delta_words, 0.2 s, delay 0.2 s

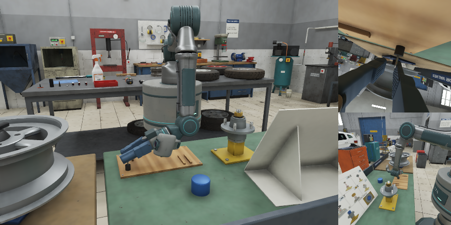R -156 361 711, -88 38 -28, 30 0 -95, 20. Base. Camera 418, 0 27 96, 100 0 0

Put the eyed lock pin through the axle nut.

R up 1 close 20
